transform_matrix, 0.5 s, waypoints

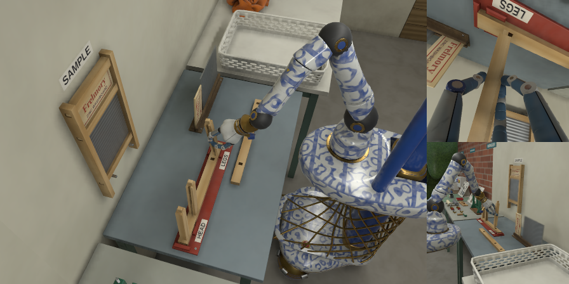R 556 145 171, 67 -3 -74, 12 99 6, 19, tips 0 -31 151, 13 6 148, -1 8 145. Base. Camera 304 959 1291, 18 -57 -80, -96 -28 -1
matrix: -0.732 0.121 0.670 0.556 0.132 0.991 -0.034 0.145 -0.668 0.064 -0.742 0.171; gripper: 0.019; thumb: 0.000 -0.031 0.151; index: 0.013 0.006 0.148; middle: -0.001 0.008 0.145
base: 0.000 0.000 0.000

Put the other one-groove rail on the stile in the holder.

matrix: -0.701 0.006 0.713 0.552 0.011 1.000 0.002 0.154 -0.713 0.009 -0.701 0.169; gripper: 0.005; thumb: 0.000 -0.016 0.147; index: 0.008 -0.008 0.143; middle: -0.003 0.005 0.146
